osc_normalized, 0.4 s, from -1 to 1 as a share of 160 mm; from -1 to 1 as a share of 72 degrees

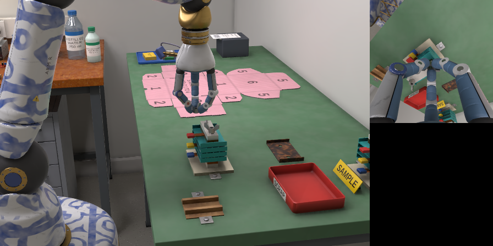R 427 192 972, -1 0 -100, 93 36 -1, 8, tips 0 -13 146, 8 5 146, -12 7 147. Base. Camera 253 -830 1362, 13 91 -38, 99 -15 -2

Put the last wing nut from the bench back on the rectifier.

[0.091, -0.095, 0.000, 0.000, 0.000, 0.000, 1.00, 0.000, 0.000, 0.000, 0.000, 0.000, 0.000, 0.000, 0.000, 0.000, 0.000, 0.000, 0.000]
